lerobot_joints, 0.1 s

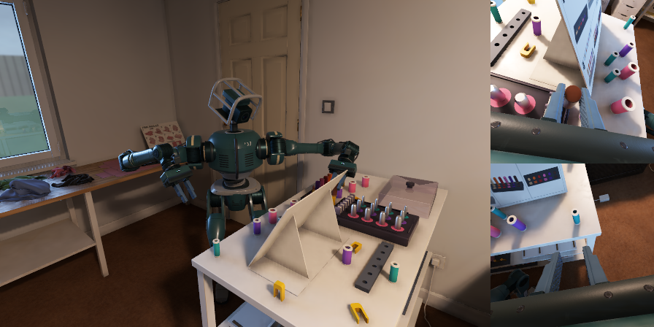R joints 91 66 -72 114 -84 68 5, 486 -204 183, 44 45 -77, 71 -70 -1, 33. L joints 118 105 -105 111 120 -62 142, 408 405 155, 57 -54 -62, -67 -74 4, 23. Torso joints 251. Base. Camera 1443 -64 603, -95 8 -30, 9 100 -3
{"right_j1.pos": 90.9, "right_j2.pos": 65.9, "right_j3.pos": -72.1, "right_j4.pos": 114.3, "right_j5.pos": -84.4, "right_j6.pos": 67.6, "right_j7.pos": 4.7, "right_grip.pos": 30, "left_j1.pos": 117.5, "left_j2.pos": 104.8, "left_j3.pos": -104.6, "left_j4.pos": 111.3, "left_j5.pos": 119.8, "left_j6.pos": -62.4, "left_j7.pos": 142.1, "left_grip.pos": 21, "t1.pos": 250.7, "forward.pos": 0.0, "left.pos": 0.0, "turn_left.pos": 0.0}

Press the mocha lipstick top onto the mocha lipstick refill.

{"right_j1.pos": 90.9, "right_j2.pos": 65.9, "right_j3.pos": -72.1, "right_j4.pos": 114.3, "right_j5.pos": -84.4, "right_j6.pos": 67.6, "right_j7.pos": 4.7, "right_grip.pos": 30, "left_j1.pos": 120.2, "left_j2.pos": 112.2, "left_j3.pos": -101.1, "left_j4.pos": 117.4, "left_j5.pos": 121.4, "left_j6.pos": -72.4, "left_j7.pos": 139.8, "left_grip.pos": 12, "t1.pos": 250.9, "forward.pos": 0.0, "left.pos": 0.0, "turn_left.pos": 0.0}
